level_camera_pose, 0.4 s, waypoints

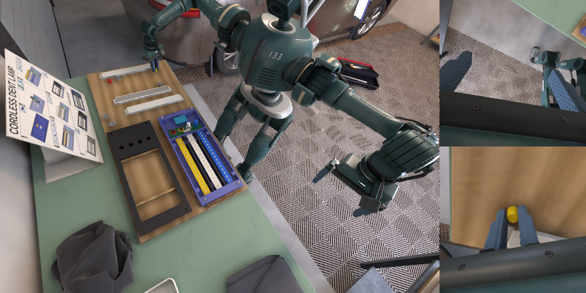R -268 707 976, 0 100 0, -51 0 -86, 16. L 365 463 193, 0 100 0, -70 0 72, 110. Base. Camera 1564, 10 82 57, 99 -12 0
R433677494500600500449500414016 L591616298500600500430500572110 B500500500

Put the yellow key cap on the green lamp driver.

R433676494500600500449500414000
